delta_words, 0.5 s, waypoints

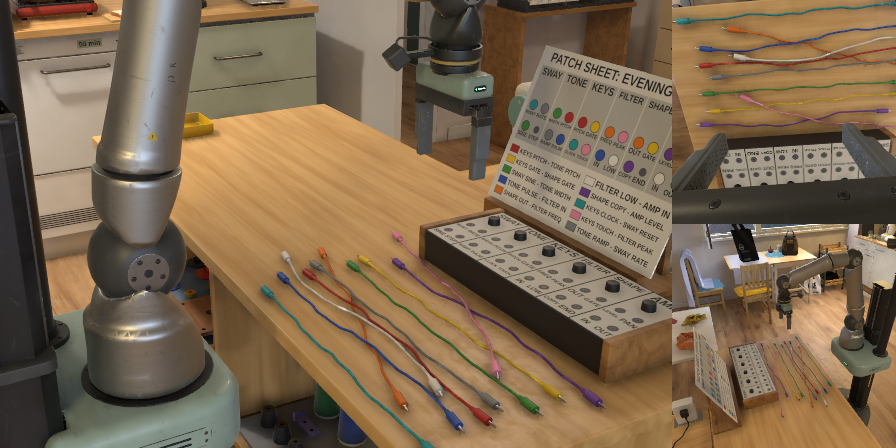R 153 389 1156, 0 100 0, -49 0 87, 110. Base. Camera 677, 0 39 92, 100 0 0

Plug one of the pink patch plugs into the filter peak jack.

R right 13 down 4 near 6 tipnear 8 ccw 13 tipleft 3 close 55 B500500500
